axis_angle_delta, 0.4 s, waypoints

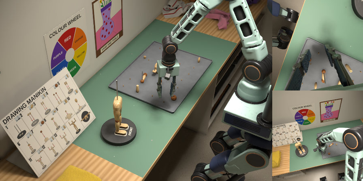R 410 90 121, 1 0 -100, 76 65 1, 46. Base. Camera -173 1364 1339, 38 -65 -65, -86 -51 0

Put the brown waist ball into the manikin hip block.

position: -0.7 -9.1 -5.9; rotation: -0.01 0.07 1.00 4.7
base: 0.0 0.0 0.0
